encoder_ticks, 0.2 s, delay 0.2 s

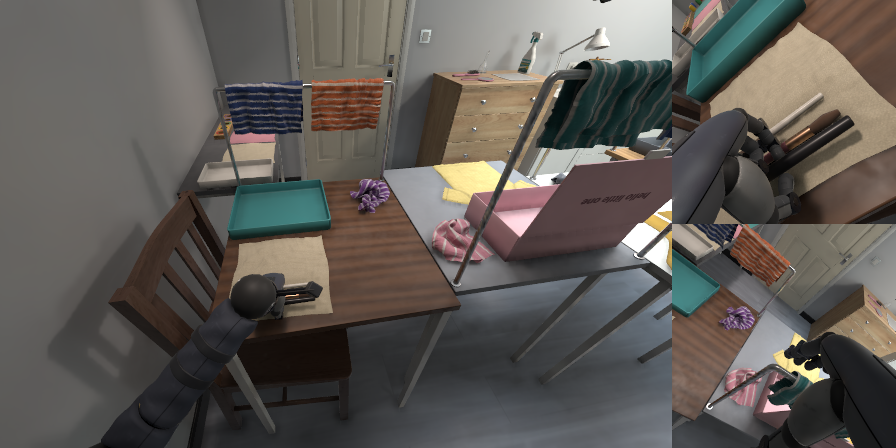R joints 157 54 -102 73 -77 106 -161, 434 -390 1377, 0 0 -100, 100 0 0, 96, tips 15 -12 123, 21 106 124, 4 106 125, -13 107 122, -28 104 102. L joints 28 15 -43 110 5 -92 44, 519 64 791, 0 0 -100, -100 2 0, 6, tips 17 -32 106, 18 -61 108, 7 -44 64, -10 -41 58, -22 -42 52. Torso joints 636. Base. Head -9 40. Camera 135 -14 1358, 76 -12 -64, -16 -99 0
3833,2667,882,2882,1173,3259,215,96,15,-12,123,21,106,124,4,106,125,-13,107,122,-28,104,102,2364,2224,1561,3296,2108,1006,2550,6,17,-32,106,18,-61,108,7,-44,64,-10,-41,58,-22,-42,52,636,0,0,2048,1945,2498

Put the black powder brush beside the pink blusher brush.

3832,2666,882,2880,1173,3258,214,96,15,-12,123,21,106,124,4,106,125,-13,107,122,-28,104,102,2355,2226,1558,3287,2103,1022,2552,0,18,-35,105,18,-57,106,7,-44,64,-11,-42,58,-21,-41,52,636,0,0,2048,1945,2498
